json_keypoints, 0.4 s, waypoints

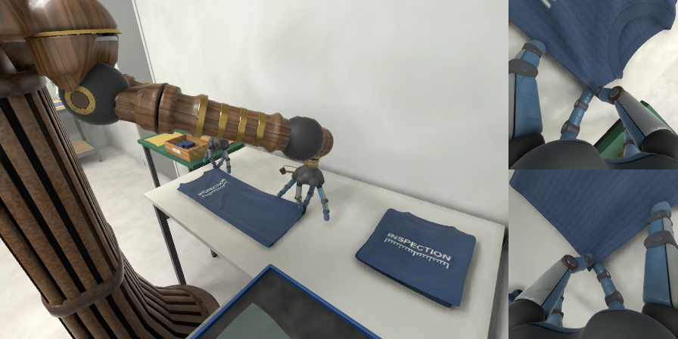R 681 -227 40, -29 -6 -95, 94 17 -30, 0, tips 0 -9 180, 128 0 171, 1 10 180, -116 0 177. L 583 392 39, -30 -6 -95, -94 -18 30, 0, tips 0 8 180, 115 0 177, 7 -6 177, -115 0 177. Base. Camera 58 -861 694, 47 75 -47, 82 -57 -8
{"right": {"points": [715.8, -220.1, 154.5, 671.2, -228.4, 42.9, 690.0, -225.0, 37.0], "thumb": [0.0, -9.1, 180.3], "index": [128.5, 0.0, 171.5], "middle": [0.9, 9.8, 180.3], "ring": [-115.6, 0.0, 177.3]}, "left": {"points": [619.2, 398.4, 153.3, 574.0, 390.0, 42.0, 592.7, 393.5, 35.9], "thumb": [0.0, 7.8, 180.0], "index": [115.4, 0.0, 176.8], "middle": [6.6, -6.0, 176.7], "ring": [-115.5, 0.0, 177.2]}, "base": [0.0, 0.0, 0.000]}

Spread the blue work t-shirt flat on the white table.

{"right": {"points": [720.9, -218.7, 147.2, 676.8, -227.1, 35.4, 695.7, -223.6, 29.5], "thumb": [0.0, 18.0, 162.2], "index": [129.7, 0.0, 170.5], "middle": [0.5, -27.1, 153.0], "ring": [-115.5, 0.0, 177.3]}, "left": {"points": [624.0, 399.9, 145.2, 579.4, 391.6, 33.6, 598.1, 395.1, 27.7], "thumb": [0.0, -18.3, 162.7], "index": [115.3, 0.0, 176.8], "middle": [-0.2, 24.3, 153.6], "ring": [-115.8, 0.0, 177.0]}}
